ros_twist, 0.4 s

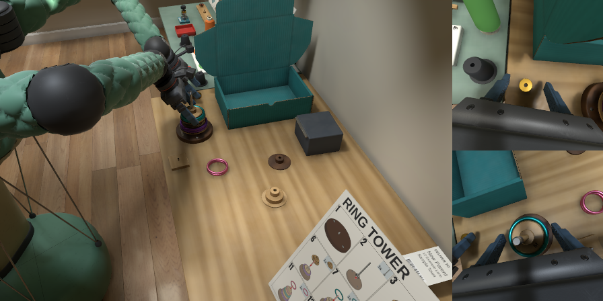R 660 263 85, 47 16 -87, 33 -94 0, 94. L 619 463 35, 57 15 -81, 26 -97 0, 70. Base. Camera 963 -679 816, -15 72 -68, 98 18 -2

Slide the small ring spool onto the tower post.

right_twist: {linear: {x: -0.036, y: -0.019, z: 0.069}, angular: {x: 0.00, y: 0.00, z: 0.00}}
right_gripper: {position: 0.094}
left_twist: {linear: {x: 0.000, y: 0.000, z: 0.000}, angular: {x: 0.00, y: 0.00, z: 0.00}}
left_gripper: {position: 0.070}
cmd_vel: {linear: {x: 0.000, y: 0.000}, angular: {z: 0.000}}
